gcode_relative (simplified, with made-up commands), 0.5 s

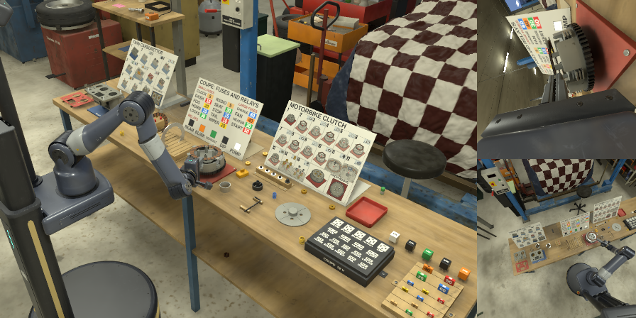R 470 -264 100, 87 49 -8, -7 -4 -100, 2. Base. Camera -509 -1438 1099, 60 59 -55, 70 -72 0

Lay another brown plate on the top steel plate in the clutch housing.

G91 G1 X0.2 Y-0.1 Z-12.5 A0.2 B0.2 C-0.2 S0.0
